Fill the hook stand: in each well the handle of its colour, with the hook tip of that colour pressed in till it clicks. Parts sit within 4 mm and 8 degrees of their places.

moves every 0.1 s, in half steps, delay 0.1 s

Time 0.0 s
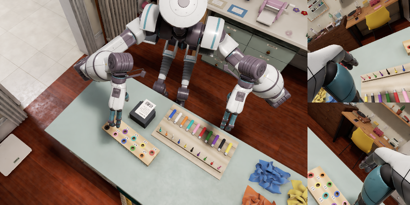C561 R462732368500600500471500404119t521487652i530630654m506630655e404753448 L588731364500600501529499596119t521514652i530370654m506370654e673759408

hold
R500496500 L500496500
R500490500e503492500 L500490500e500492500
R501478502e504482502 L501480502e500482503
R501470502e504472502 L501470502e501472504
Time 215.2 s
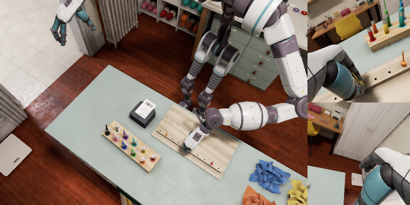C561 R420664426500600500417500444119t521487652i530630654m506630655e443674534 L548798348487599502556506583000t522454653i525427655m509446587e686735378

L471450502m500500496
L436440502500502500500m500500496
L403438501500504500500
L380444499500506500500m500500496
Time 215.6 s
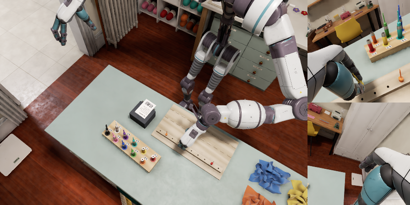C561 R420664426500600500417500444119t521487652i530630654m506630655e443674534 L533786348486599503558506582000t521454653i525427655m509446583e675737375

L374452496499506498500e372522477
L370460494500506500500e367516481
L368464493500504500500m500499498e366512487
L374478493500504500500
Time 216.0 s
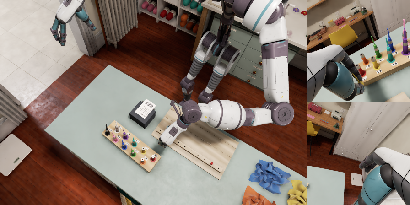C561 R420664426500600500417500444119t521487652i530630654m506630655e443674534 L510779347488599504560505580000t521454653i525427655m509446580e648741371

L381484496
L409496499498502501500
L441504502
L476508501
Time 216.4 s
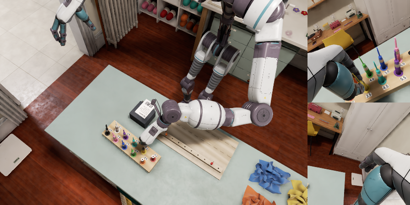C561 R420664426500600500417500444119t521487652i530630654m506630655e443674534 L490777347488599504562504578000t521454653i525427655m509445579e628743372

L496504501
L503502500
Lt504483494m500499500
hold
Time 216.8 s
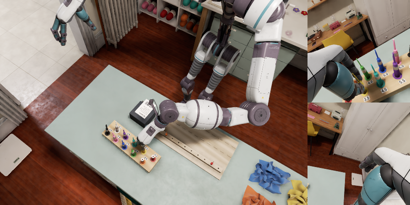C561 R420664426500600500417500444119t521487652i530630654m506630655e443674534 L489777347487599503562505578000t522454653i525427655m509445579e627743372

hold
hold
hold
hold
L504500482
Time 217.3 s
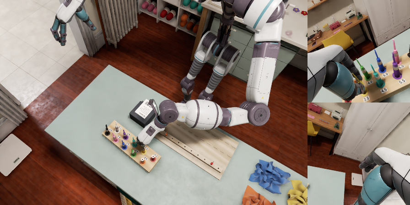C561 R420664426500600500417500444119t521487652i530630654m506630655e443674535 L489777347487599503562505578000t522454653i525427655m509444579e627743372

L506500465500498500500
L509500456
L507500460
L505500474
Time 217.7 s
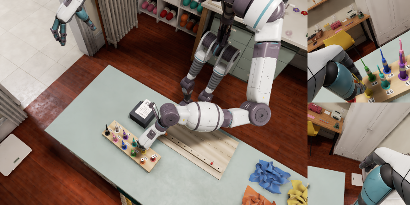C561 R420664426500600500417500444119t521487652i530630654m506630655e443674535 L490778340487599503561505579000t522454653i525427655m509444579e628742371

hold
hold
hold
hold
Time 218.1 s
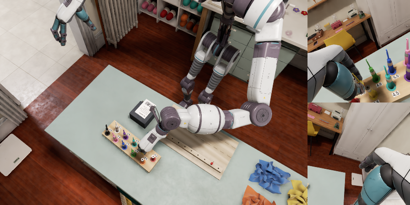C561 R420664426500600500417500444119t521487652i530630654m506630655e443674535 L491777338487599503561505579000t522454653i525427655m509444579e628741371

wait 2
L497504502498500501500
L493510508
L492514509e497502502
L494514505
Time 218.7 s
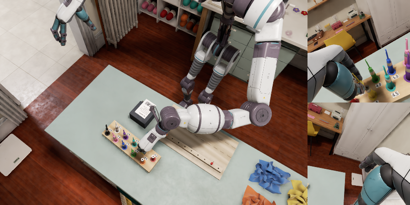C561 R420664426500600500417500444119t521487652i530630654m506630655e443674535 L490779339487599503561506579000t522454653i525427655m509444579e628742372

L498512501
L501512502
L500508500
L500506500
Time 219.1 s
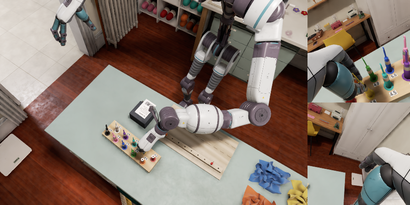C561 R420664426500600500417500444119t521487652i530630654m506630655e443674535 L489781339487599503561506579000t522454653i525427655m509444579e628742372

L498508501
L498508501
L500506500
hold
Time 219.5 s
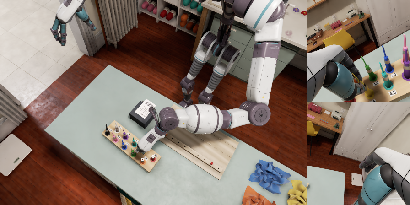C561 R420664426500600500417500444119t521487652i530630654m506630655e443674535 L489782339487599503561506579000t522454653i525427655m509444579e628743372

hold
hold
L500506500t504480493i502521492
L500512500t504479492i502522491
L500516500
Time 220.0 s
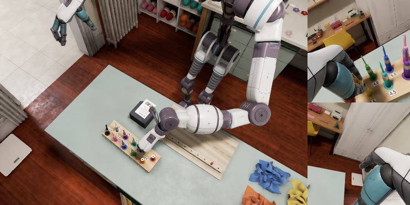C561 R420664426500600500417500444119t521487652i530630654m506630655e443674535 L489783339487599503561506579000t523454653i524427654m509444579e628743373

L500514500i504521492
L500514500
L500514500500500500500
L502514499
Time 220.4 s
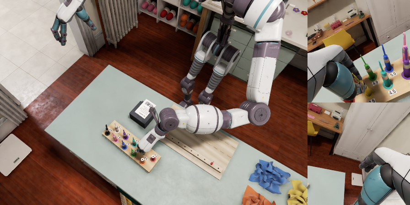C561 R420664426500600500417500444119t521487652i530630654m506630655e443674535 L489784339486599502561507579000t524454653i525427654m509444579e628744373

L502514499
hold
L499510498
hold
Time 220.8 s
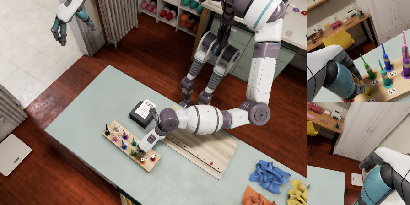C561 R420664426500600500417500444119t521487652i530630654m506630655e443674535 L489785339486599502561507579000t524454653i525427654m509444579e628744373

hold
hold
L499502498t502484495i502516494
L500502500t500495498i500506498
Lt500501500i500499500
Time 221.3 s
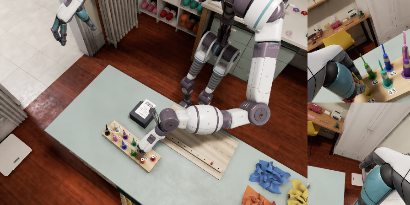C561 R420664426500600500417500444119t521487652i530630654m506630655e443675535 L489785339486599502561507579000t524454653i525427654m509444579e628744373

hold
hold
Lt500501500i500499500
Lt500503500i500498500
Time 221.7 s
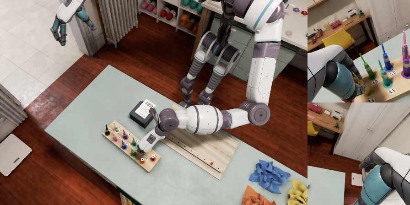C561 R420664426500600500417500444119t521487652i530630654m506630655e443674535 L489785339486599502561507579001t523456653i525425655m509444579e628744373

Lt500509500i499493500m500501504
Lt499508500m500500507
Li499497500m500500507
Lt499502500i499500500m500500507
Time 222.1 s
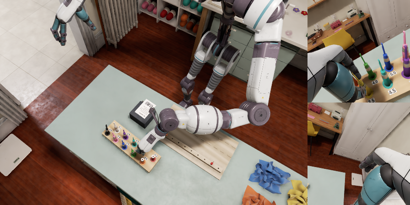C561 R420664426500600500417500444119t521487652i530630654m506630655e443674535 L489785339486599502561507579012t523464653i524418655m509445585e628744373

L506494495m500501506
L516486488t499500500m500501505
L528478481t499500500m500500503
L538476484m500500502
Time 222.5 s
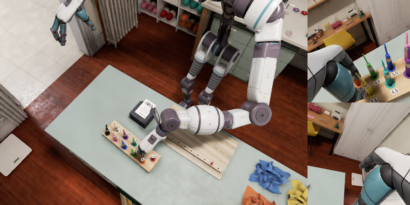C561 R420664426500600500417500444119t521487652i530630654m506630655e443674535 L492782337486599502561507579012t522465653i523419655m509446592e631743372

L554478504
L571484536
L582496568502496499500e582504505
L585504591502490499500t500496499i500505499m500500499e578510513
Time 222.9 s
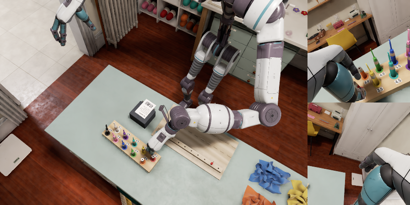C561 R420664425500600500417500444119t521487652i530630654m506630655e443674535 L508779345486599502559507580012t521464653i523419655m509446593e645742372

L578512602502490499500t500499500i500501500m499500500e569516520
L570520600502494496500t500498500i500502500e561518524
L551524582t501493498i501507498m500500498e544516522
L530526552t500501500i500499500m500500501e528512516
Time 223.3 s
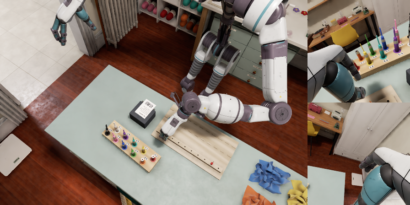C561 R420664426500600500417500444119t521487652i530630654m506630655e443674535 L521782364486599502556506582003t522459652i524425653m508446591e658746376

L514522527502500499500t500497499i500503499m500500499e513508510
Lt500494499i501506499m500500496
L500502503t501490497i502510497m500500496
Lt499504502i499495502m500500502
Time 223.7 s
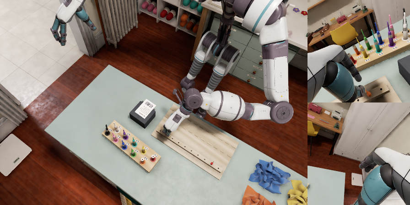C561 R420664426500600500417500444119t521487652i530630654m506630655e443674535 L522784366487599502556506583000t522454651i525430652m508446588e660747377

Lm500500503
Lm500500503
Lm500500502
hold
hold
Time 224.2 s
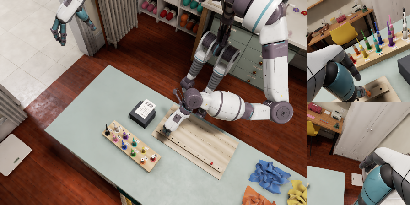C561 R420664426500600500417500444119t521487652i530630654m506630655e443674535 L522784366487599502556506583008t521462654i523421655m508446593e659747377

L500506500
L502518499
L503534500
L501546502
L500554500
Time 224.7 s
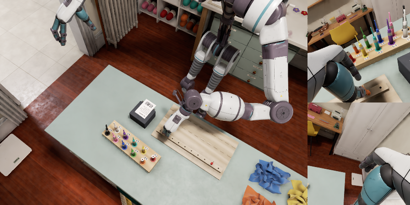C561 R420664426500600500417500444119t521487652i530630654m506630655e443674535 L522789366487599502556505582008t521462654i523421655m508446593e660749379

L499556498
L500550500
L500538500t500498500i500502500e505506506
L500522500t501494500i501505500
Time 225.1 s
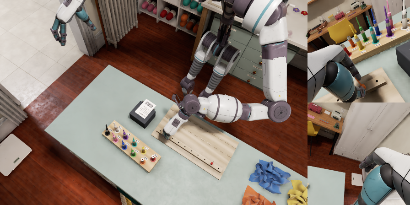C561 R420664426500600500417500444119t521487652i530630654m506630655e443674535 L522801366487599503556505582008t521462654i523422655m508446593e661752382

L502510499t501493500i501507500
L500504500t500494500i501507500
hold
Lt500492497i501508497m500500498
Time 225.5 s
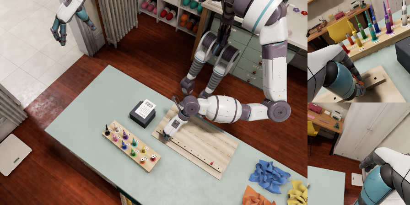C561 R420664426500600500417500444119t521487652i530630654m506630655e443674535 L522802366487599502556506582000t521457654i524427656m508446593e661752382

Lt501485494i502514494m500501496
Lt502480492i503519492
Lt502481493m500500496
L500496500m500500496
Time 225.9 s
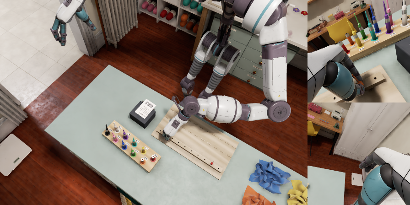C561 R420664426500600500417500444119t521487652i530630654m506630655e443674535 L522802366487599502556505582000t521455653i524428655m508447589e661752382

L500484500m500500496
L500470497m500500496
L494454489
L486446475m500500496
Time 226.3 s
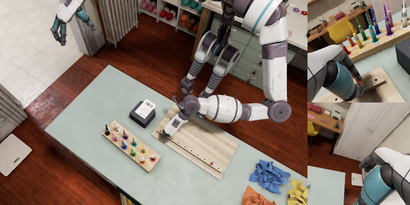C561 R420664426500600500417500444119t521487652i530630654m506630655e443674535 L522798366487599502556506583000t521455653i524428655m508446584e660750381

L467436450500502500500
L450434425500504500500t503482494m500500497e451468462
L437440407500504500500m500499498e437464460
L432452401500506500500e430468465
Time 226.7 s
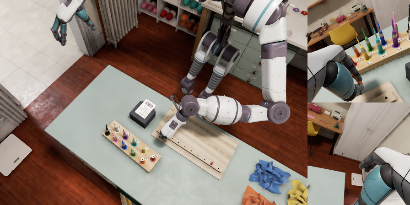C561 R420664426500600500417500444119t521487652i530630654m506630655e443674535 L512783351487599502558506581000t521455653i524428655m508446580e651744374

L428462399501506502500m500498498e425472472
L428470399
L428478406498502501500
L435488419498502501500
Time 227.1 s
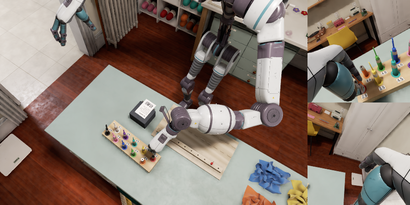C561 R420664426500600500417500444119t521487652i530630654m506630655e443674535 L497777331487599504561505579000t521455653i524428655m509444578e634739369

L451500447
L469506473
L485506494
L496502498
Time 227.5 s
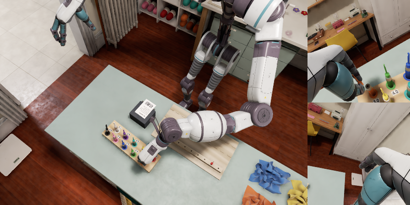C561 R420664426500600500417500444119t521487652i530630654m506630655e443674535 L490777323487599504561505579000t521455653i524428655m509444578e626737369

hold
hold
hold
hold
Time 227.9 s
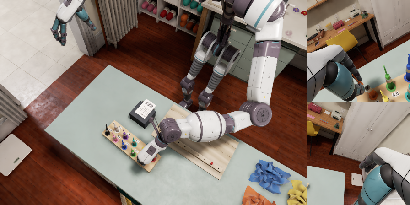C561 R420664426500600500417500444119t521487652i530630654m506630655e443674535 L490777323487599503561506579000t521455653i524428655m509444578e626738369

hold
hold
L495504504
L492510506
L490516507
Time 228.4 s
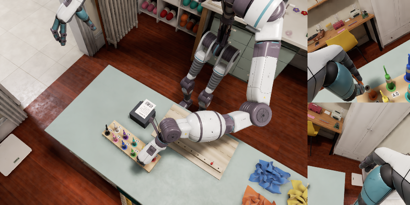C561 R420664426500600500417500444119t521487652i530630654m506630655e443674535 L489778324487599503561506579000t521455653i524428655m509444578e625738369

L494516505
L497512502
L500508500
L502508499
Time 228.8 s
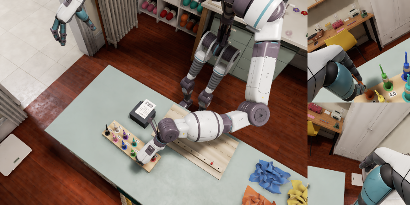C561 R420664426500600500417500444119t521487652i530630654m506630655e443674535 L488781325487599503561506579000t521455653i524428655m509444578e624739370

L500508500
L500508500
L500506500e502496496
L502506499
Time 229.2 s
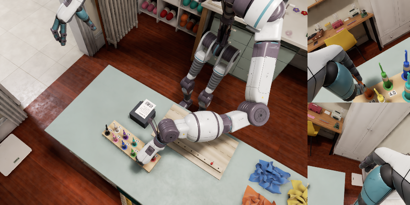C561 R420664426500600500417500444119t521487652i530630654m506630655e443674535 L488782325487599503561506579000t521455653i524428655m509444578e625739370

hold
L500502500
hold
Lt504480493i504520492
L500508500t504478492i504522491
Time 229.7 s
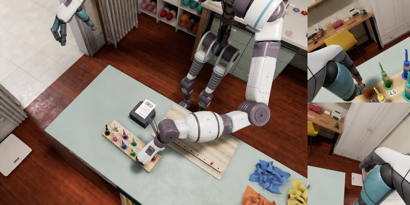C561 R420664426500600500417500444119t521487652i530630654m506630655e443674535 L488782324487599503561506579000t521455653i524428655m509444578e625739370

L500514500
L500516500t503477492
L500514500
L500514500
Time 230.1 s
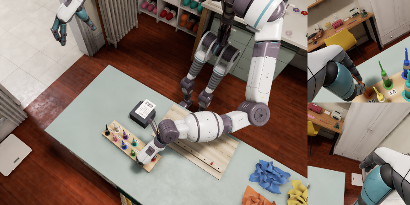C561 R420664426500600500417500444119t521487652i530630654m506630655e443674535 L488784324486599503561506579000t522455653i524429655m509444578e625740370

L500514500
hold
L499514498
hold
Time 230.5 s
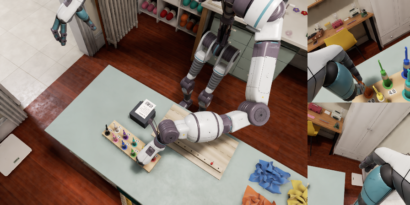C561 R420664426500600500417500444119t521487652i530630654m506630655e443675535 L488785324486599503561506579000t522455653i524429655m509444578e625740370

L500510500
hold
hold
hold
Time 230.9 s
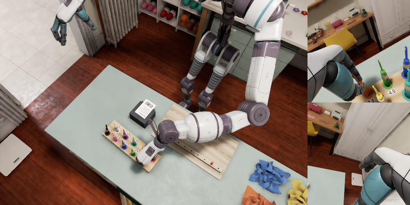C561 R420664426500600500417500444119t521487652i530630654m506630655e443674535 L488785325486599503561506579000t522455653i524429655m509444578e625740371

L499502498t503483494i503517494
L500502500t501494498i501506498
Lt500501500i500499500
L500502500
hold
